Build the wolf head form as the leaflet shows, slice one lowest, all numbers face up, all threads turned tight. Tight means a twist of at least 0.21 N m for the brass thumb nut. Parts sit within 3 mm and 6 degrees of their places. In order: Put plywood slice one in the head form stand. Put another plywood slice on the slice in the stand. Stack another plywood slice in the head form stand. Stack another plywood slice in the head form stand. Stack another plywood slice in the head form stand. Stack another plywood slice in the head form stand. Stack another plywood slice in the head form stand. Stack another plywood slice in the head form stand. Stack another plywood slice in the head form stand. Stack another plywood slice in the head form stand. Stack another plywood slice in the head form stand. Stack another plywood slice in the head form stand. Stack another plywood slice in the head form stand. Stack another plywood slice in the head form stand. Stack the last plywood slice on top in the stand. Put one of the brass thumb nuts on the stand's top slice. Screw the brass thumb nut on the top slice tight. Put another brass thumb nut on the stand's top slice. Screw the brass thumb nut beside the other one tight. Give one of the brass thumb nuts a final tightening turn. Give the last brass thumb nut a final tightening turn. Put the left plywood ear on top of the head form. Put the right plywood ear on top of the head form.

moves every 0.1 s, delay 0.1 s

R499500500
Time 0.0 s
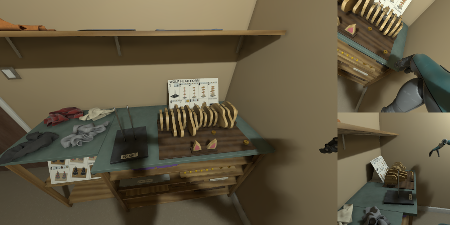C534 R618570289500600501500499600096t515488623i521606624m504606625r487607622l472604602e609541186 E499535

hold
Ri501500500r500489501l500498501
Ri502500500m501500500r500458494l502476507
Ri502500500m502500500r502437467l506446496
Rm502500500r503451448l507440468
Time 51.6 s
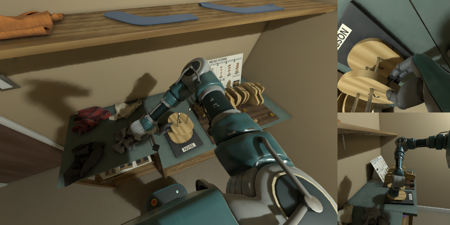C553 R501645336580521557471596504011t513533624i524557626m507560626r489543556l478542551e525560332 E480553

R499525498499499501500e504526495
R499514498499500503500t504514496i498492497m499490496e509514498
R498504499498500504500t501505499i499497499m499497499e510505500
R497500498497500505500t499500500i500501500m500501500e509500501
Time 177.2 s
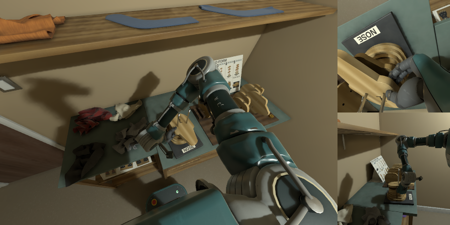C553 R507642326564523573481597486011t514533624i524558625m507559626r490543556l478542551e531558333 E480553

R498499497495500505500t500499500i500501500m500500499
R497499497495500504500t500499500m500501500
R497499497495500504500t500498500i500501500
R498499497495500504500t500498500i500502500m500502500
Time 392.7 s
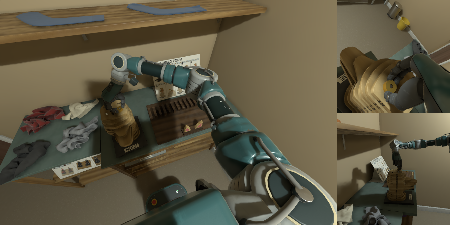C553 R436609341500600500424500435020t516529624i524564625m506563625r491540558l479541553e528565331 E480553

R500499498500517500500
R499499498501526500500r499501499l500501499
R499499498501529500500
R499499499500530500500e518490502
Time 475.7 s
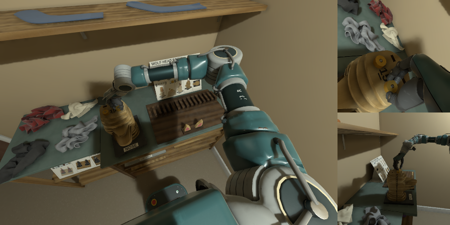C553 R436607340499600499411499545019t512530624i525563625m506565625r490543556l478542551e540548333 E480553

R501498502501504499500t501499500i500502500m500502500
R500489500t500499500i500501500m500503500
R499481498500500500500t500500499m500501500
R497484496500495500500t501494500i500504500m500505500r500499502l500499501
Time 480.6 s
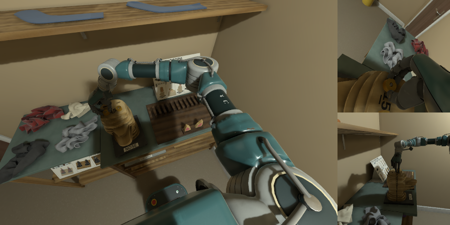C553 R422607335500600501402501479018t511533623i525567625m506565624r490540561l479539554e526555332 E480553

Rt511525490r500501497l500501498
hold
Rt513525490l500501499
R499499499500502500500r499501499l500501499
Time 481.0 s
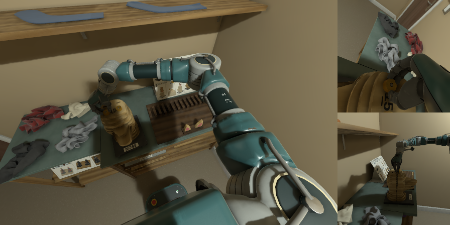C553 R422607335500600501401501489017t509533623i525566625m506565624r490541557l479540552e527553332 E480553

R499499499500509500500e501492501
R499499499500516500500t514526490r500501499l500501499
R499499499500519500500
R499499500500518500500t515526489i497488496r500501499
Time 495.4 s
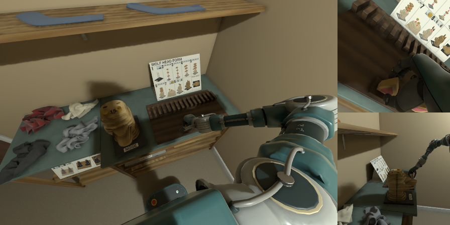C553 R529661342500600500467500594030t515524624i524569625m506569625r490540566l478539560e602566299 E480553

Rt500503500i500499500m500498500
Rt500506500i500497500m500496500
Ri500497500m500496500
R500500499t500505500i500497500m500496500
Rt500504500i500497500m500496500
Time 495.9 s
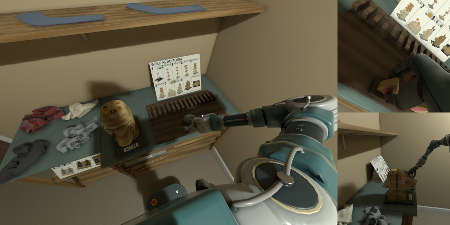C553 R529661342500600500467500594023t515529625i524567625m506566625r490540566l478539560e602566299 E480553

Rt500505500i500497500m500496500
Rt500505500i500496500m500496500
Rt500505500m500495500
Rt500499499i500496500m500501500
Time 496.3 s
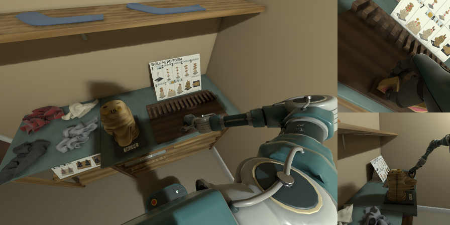C553 R529661342500600500467500594014t515533625i524563625m506562625r490540566l478539560e602566299 E480553

Rt500507498i500499500m500498499
Rt501517494i499495498m500493497r500501498l501501498
Rt503526491i498491497m499488495r500500497
Rt503525490i498489496m499487494r500500497l501500497
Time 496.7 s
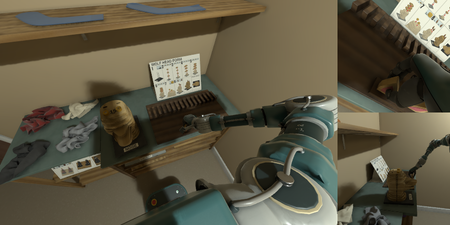C553 R529661342500600500467500594012t515535624i524562625m506562625r490540566l479539559e602566299 E480553

Ri498488496r500500497l500500497
Rr500500497
Rm500487494r500500497l500500498
Rr500500497l501501498
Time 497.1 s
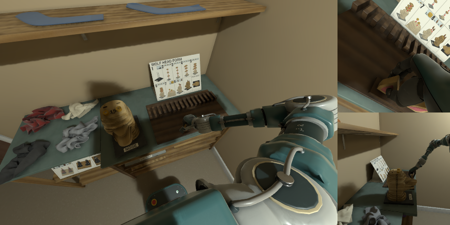C553 R529661342500600500467500594011t515536624i523562625m506561625r490540562l479540556e602566299 E480553

hold
Rr500501497l500501498
R499498499
R499488498
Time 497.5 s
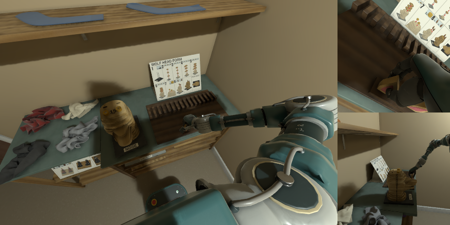C553 R529661342500600500467500594010t515536624i523562625m507561625r490540559l479541553e602566299 E480553

R497477499r499501499l500501498
R490468499
R481463500
R472460500500499500500r500502499
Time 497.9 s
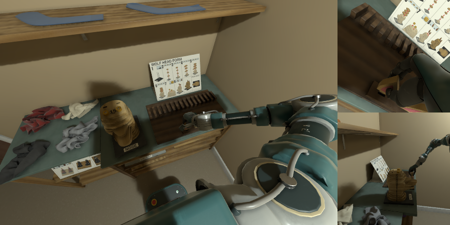C553 R527653342500600500467500594010t515536624i523562625m507561625r490541557l478542551e604563298 E480553

R467458500e489492515
R466457500
R466457499500499499500
R466458499
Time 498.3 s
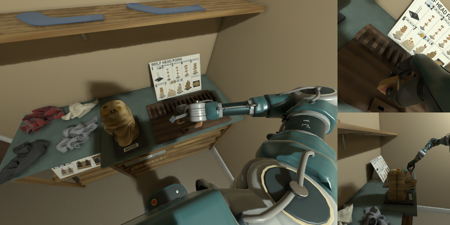C553 R514635343500600500467500594010t515536624i523562625m507561625r490543556l478542551e600560304 E480553

R466458500500499500500
R466457500
R465457499500499500500e473484523
R463459499500499500500e469481524
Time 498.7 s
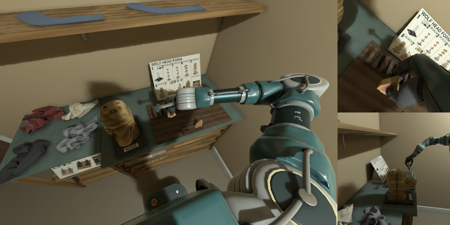C553 R500617343500600500465500594010t515536624i523562625m507561625r490543556l478542551e591556313 E480553

R461462500500499500500
R457468500500499500500
R453474500500499500500
R450481500500498500500
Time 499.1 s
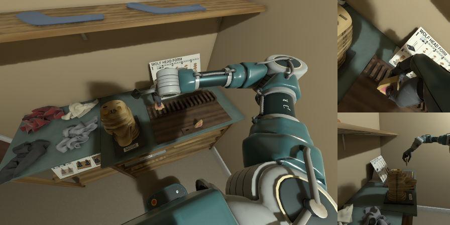C553 R483601343500600500464500593010t515536624i523562625m507561625r490543556l478542551e576549323 E480553

R448487500e451492517
R446494499e447493514
R445498499501499500500
R446500499501498500500
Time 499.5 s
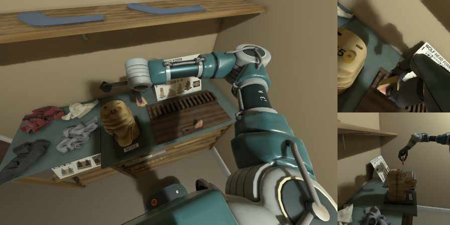C553 R462595344500600500462500593010t515536624i523562625m507561625r490543556l478542551e554546331 E480553

R446499500500498501500
R446500500e451501500
R447500500501499501500e449498496
R448500499501499501500
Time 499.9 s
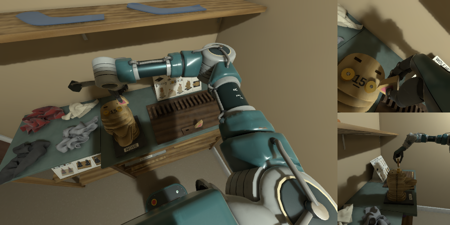C553 R439596344500600499460501592010t515536624i523562625m507561625r490543556l478542551e531547333 E480553

R451499499
R460499500500499501500t502523491m498486494
R471500500
R485500499501499500500
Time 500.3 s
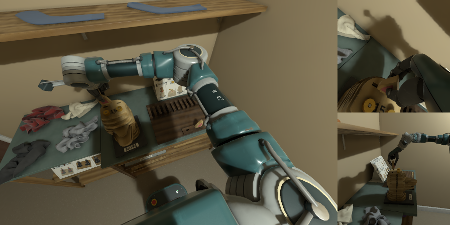C553 R419595345500600499459501591010t515536624i523562625m507561625r490543556l478542551e513546329 E480553

R495499499
hold
hold
hold
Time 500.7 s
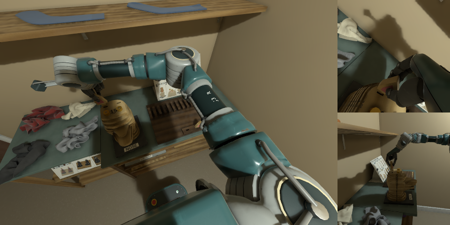C553 R415595345500600500458500591010t515536624i523562625m505560625r490543556l478542551e509546328 E480553

hold
hold
R501500499
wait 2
R500500498
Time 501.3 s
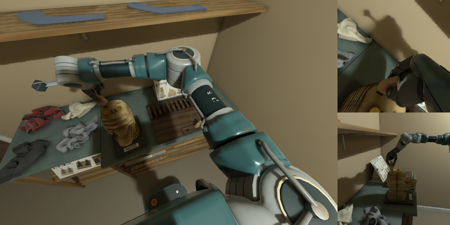C553 R415595345500600500458500591010t515536624i523562625m505560625r490543556l478542551e509546328 E480553

hold
R500501498500499501500
R500503498501498501500
R500505497502497501500
R499505497502496502500
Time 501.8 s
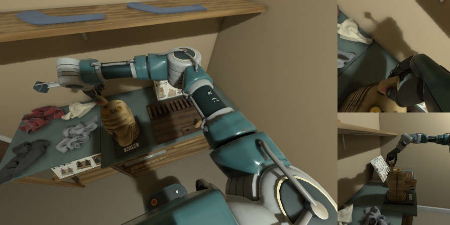C553 R415596345499600501456499590010t515536624i523562625m505560625r490543556l478542551e510547328 E480553

R500505497502496502500
R500505497
R500506498501499500500
R499506498e501501500
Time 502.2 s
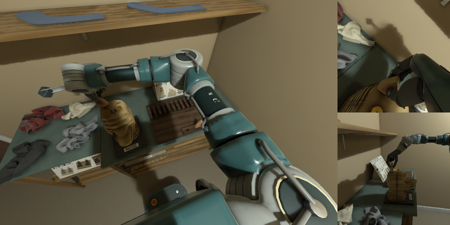C553 R415598344497600503453496588010t515536624i523562625m505560625r490543556l478542551e511549329 E480553

R500506499
R500505499t501523491m500487494
R500505499
R499505499
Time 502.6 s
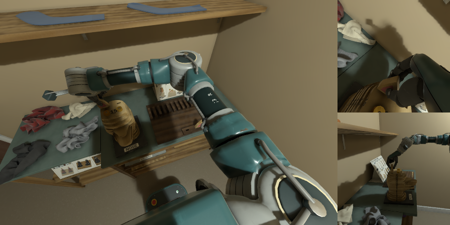C553 R415602344497600503452496588010t515536624i523562625m505560625r490543556l478542551e511550329 E480553

R499505498
hold
hold
R500501498500499500500t501522491m500488494
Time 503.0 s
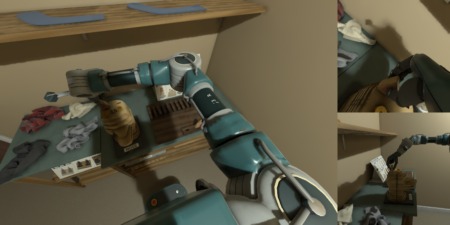C553 R415603344497600503452496588010t515536624i523562625m505561625r490543556l478542551e511551329 E480553

Rt500511496i500494498m500494497
R500501499500498500500t500499500i500501500m499500500
R500501499500499500500m500501500
R500499498500501500500t500499500i500502500m500502500
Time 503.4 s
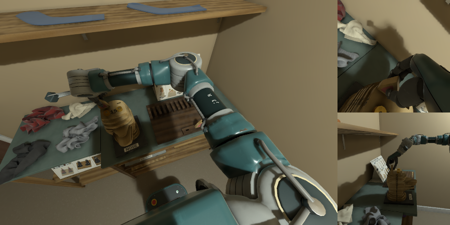C553 R415603344497600503451495587013t515534624i523563625m505561625r490543556l478542551e512551329 E480553

R500489498t500499500i500502500m500502500
R501477498500501500500t500497500i500503500m500503500
R503469498t500491500i500507500m500507500r500500503l500499501e502482500
R508471498i500505500m501505500r500497506l501498505
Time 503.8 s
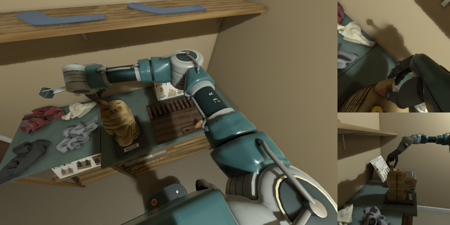C553 R415597344497600503452496588019t515532625i523566625m505565625r490543556l478542551e512549329 E480553

R519485499i500502500r500499504l500498504
R531503500500501500500r500498505l501499506
R543514501500502500500r500499505
R549519501499502499500r500498503l501500504e546507507
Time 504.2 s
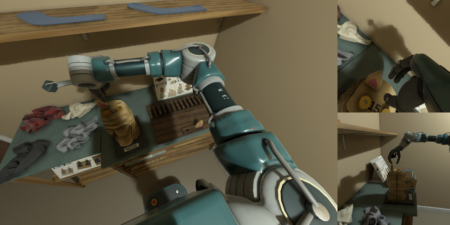C553 R425593344496600504453495588030t515524624i523569625m506569625r490541563l479539557e520545331 E480553

R552520500r500500502l500500502
R551520500499501499500
R551521500499502499500
R550520501e549509495
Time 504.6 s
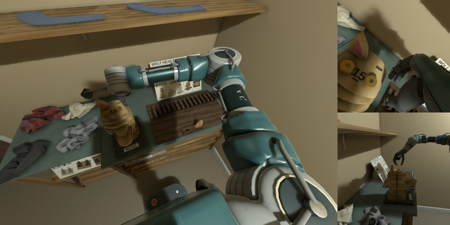C553 R447602345497600503455496589030t515524624i523569625m506569625r490540566l479539559e540549333 E480553

R550520501500502499500
R551520500
R551520500499502499500
R551520501e550507480
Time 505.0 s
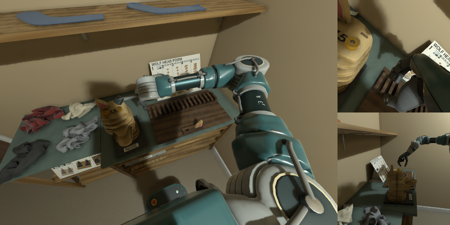C553 R469610345498600502457497590030t515524624i523569625m506569625r490540566l479539559e561553329 E480553

R550521501e548504477
R550520500500502500500e549504473
R550520500e545506470
R551520501499502499500e545503467
